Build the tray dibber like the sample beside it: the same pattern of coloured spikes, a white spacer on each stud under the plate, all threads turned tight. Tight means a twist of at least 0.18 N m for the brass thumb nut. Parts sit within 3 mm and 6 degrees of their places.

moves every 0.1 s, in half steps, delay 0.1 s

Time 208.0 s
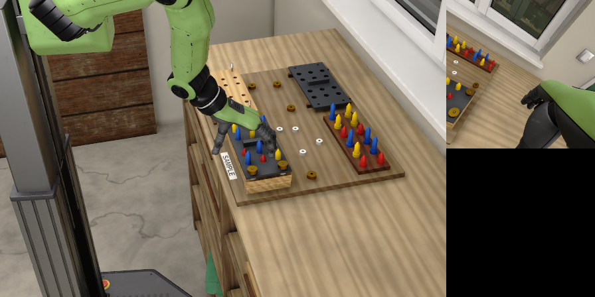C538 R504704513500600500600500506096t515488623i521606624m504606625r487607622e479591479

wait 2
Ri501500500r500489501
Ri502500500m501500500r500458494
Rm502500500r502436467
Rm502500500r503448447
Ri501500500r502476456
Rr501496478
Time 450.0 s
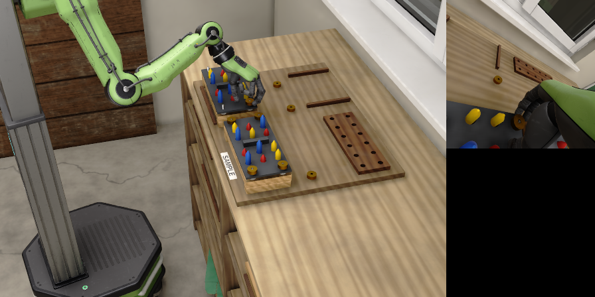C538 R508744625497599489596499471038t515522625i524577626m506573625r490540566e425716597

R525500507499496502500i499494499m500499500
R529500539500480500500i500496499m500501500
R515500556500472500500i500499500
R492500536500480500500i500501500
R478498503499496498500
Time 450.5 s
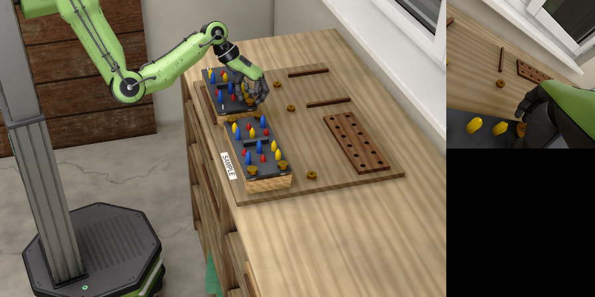C538 R511745631497599488598500483035t515522625i524571625m506572625r490540566e427717604

R478500477502510499500
R487500464500518500500
R487502458500522500500m499495499
R486502462500522500500m500494499
R502500480501510502500i499496500
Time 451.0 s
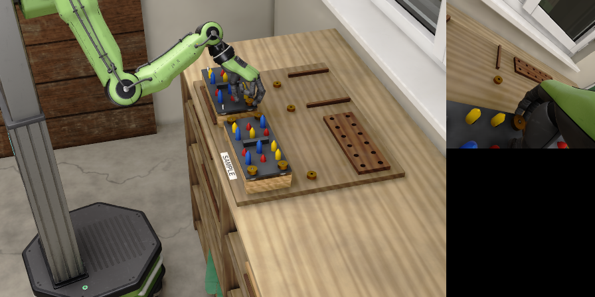C538 R508745624497599489595499469038t515522625i524576626m506572625r490540566e425716597

R523500507501496502500i499494500m500499500
R529500539500480500500m500501500
R517500555500472500500i500499500
R494498535500482500500i500501500
R478498503500496500500
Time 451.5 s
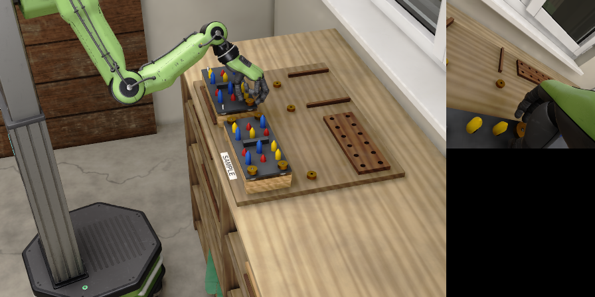C538 R512745631498599488598500482035t515522625i523571626m506572625r490540566e427717604

R478500477500510500500
R487502464500518500500
R487502458500522500500m499495499
R486502462500522500500m499494499
R503500482500510500500i499496499m500498500
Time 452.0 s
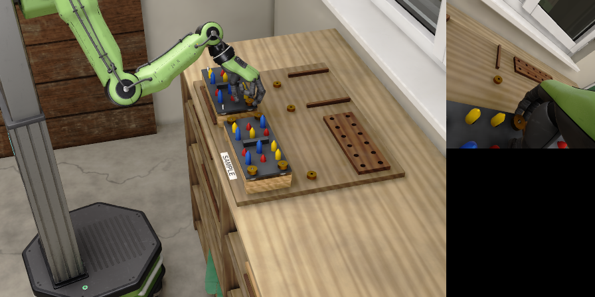C538 R508745624497599489595500469037t515522625i524576626m506572625r490540566e425716597

R523500507501496502500i499494499
R527500540500480500500i500498499m500501500
R518500557498470501500
R494500535i500501500
R478498503500498500500
